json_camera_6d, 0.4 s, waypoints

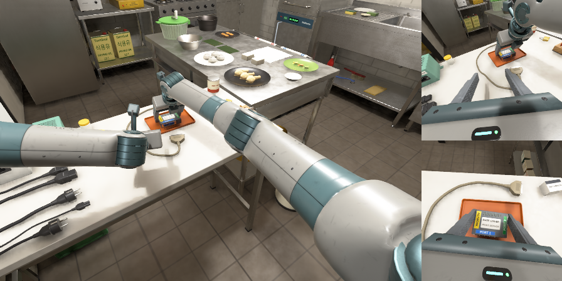R -189 -107 993, -25 30 92, 90 -29 34, 91. L -222 -18 743, -18 -14 97, 98 -13 16, 78. Camera 584, 0 -76 -65
{"right": {"position": [-0.189, -0.107, 0.993], "rotation": [-0.365, -0.909, 0.201, 0.897, -0.285, 0.339], "gripper": 0.091}, "left": {"position": [-0.222, -0.018, 0.743], "rotation": [-0.107, -0.981, -0.161, 0.978, -0.133, 0.158], "gripper": 0.078}}

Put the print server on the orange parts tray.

{"right": {"position": [-0.189, -0.106, 0.994], "rotation": [-0.362, -0.910, 0.201, 0.897, -0.282, 0.340], "gripper": 0.086}, "left": {"position": [-0.223, -0.018, 0.744], "rotation": [-0.109, -0.981, -0.159, 0.978, -0.134, 0.158], "gripper": 0.078}}
